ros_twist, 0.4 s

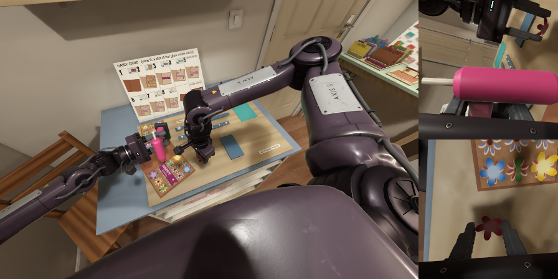R 395 -108 56, 0 0 -100, 95 30 0, 38. L 486 15 146, 21 -97 -11, -20 7 -98, 48. Base. Head -23 55. Camera 122 -27 599, 53 -22 -82, -38 -92 0

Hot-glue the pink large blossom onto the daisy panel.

right_twist: {linear: {x: -0.029, y: 0.198, z: -0.016}, angular: {x: 0.00, y: 0.00, z: 0.05}}
right_gripper: {position: 0.034}
left_twist: {linear: {x: 0.217, y: 0.058, z: 0.002}, angular: {x: -0.01, y: 0.00, z: 0.26}}
left_gripper: {position: 0.047}
cmd_vel: {linear: {x: 0.000, y: 0.000}, angular: {z: 0.000}}
head: {pan: 0.00, tilt: 0.00}
